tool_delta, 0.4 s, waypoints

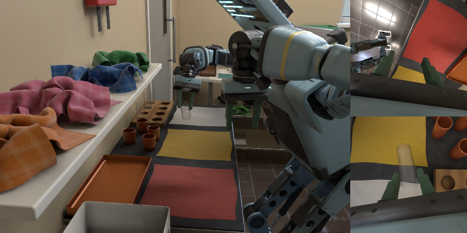R 38 410 1259, -10 79 -61, -98 -18 -7, 38. L 174 310 788, 0 100 -1, -100 0 -7, 59. Base. Camera 498, 0 34 94, 100 1 0

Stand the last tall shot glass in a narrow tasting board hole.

R485520473503471457490 L500500500 B500500500
